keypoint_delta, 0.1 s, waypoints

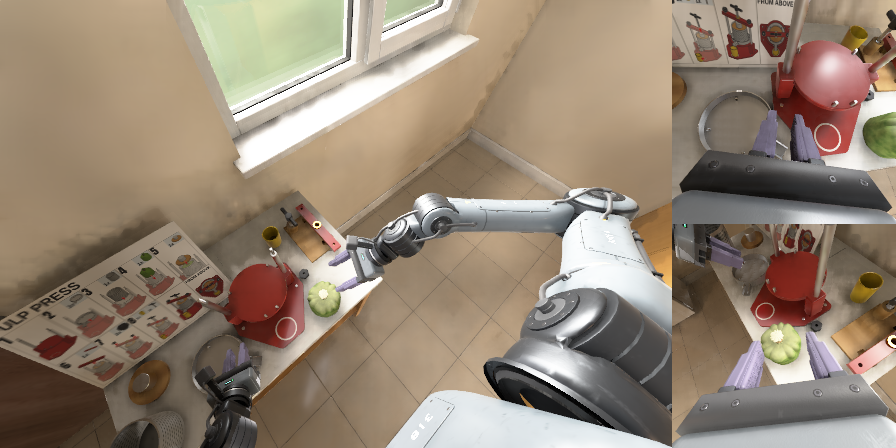R 6 621 188, -68 70 -19, -27 0 96, 60. L -248 688 7, -32 69 64, 89 0 45, 23. Base. Head -40 61. Camera 807, 0 88 48, 100 0 0

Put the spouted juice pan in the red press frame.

R493503489499502505503502506 L497508497502500501502500502 B500500500
